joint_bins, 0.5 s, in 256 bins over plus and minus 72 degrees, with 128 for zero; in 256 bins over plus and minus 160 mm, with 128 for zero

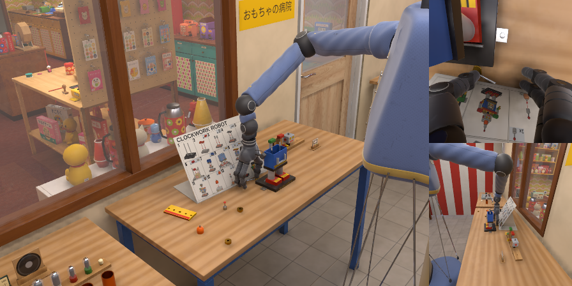R joints 80 35 -113 101 -63 -14 80, 685 -175 25, 1 0 -100, 27 96 0, 85, tips 0 -55 176, 15 53 178, -15 53 178. Torso joints 889. Base. Camera 20 1373 1000, 43 -80 -42, -89 -46 -5

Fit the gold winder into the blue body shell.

127 124 129 125 127 129 130 143 128 128 128 128 128 128 128 128 128 128 128 128 128
